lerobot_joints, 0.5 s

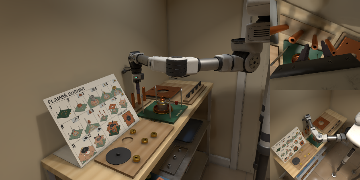R joints -52 93 87 82 87 93 116, 818 110 107, 0 0 -100, 55 -84 0, 40. Torso joints 668. Base. Camera 176 1033 482, 56 -77 -31, -82 -56 -10
{"j1.pos": -51.9, "j2.pos": 93.0, "j3.pos": 87.2, "j4.pos": 82.2, "j5.pos": 87.5, "j6.pos": 92.9, "j7.pos": 116.4, "grip.pos": 36, "t1.pos": 668.2, "forward.pos": 0.0, "left.pos": 0.0, "turn_left.pos": 0.0}

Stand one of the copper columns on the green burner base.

{"j1.pos": -52.1, "j2.pos": 89.5, "j3.pos": 88.5, "j4.pos": 82.6, "j5.pos": 90.7, "j6.pos": 91.2, "j7.pos": 116.2, "grip.pos": 36, "t1.pos": 669.9, "forward.pos": 0.0, "left.pos": 0.0, "turn_left.pos": 0.0}
